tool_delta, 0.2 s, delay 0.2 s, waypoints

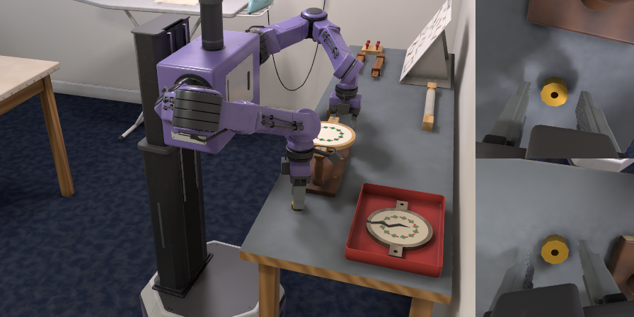R 139 785 1151, 0 100 0, 4 0 100, 52. L 320 785 1527, 0 100 0, -95 0 32, 52. Base. Camera 1598, -1 50 87, 100 2 0

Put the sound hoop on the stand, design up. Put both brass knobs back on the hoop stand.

R500500518500500499500 L500500518501500501500
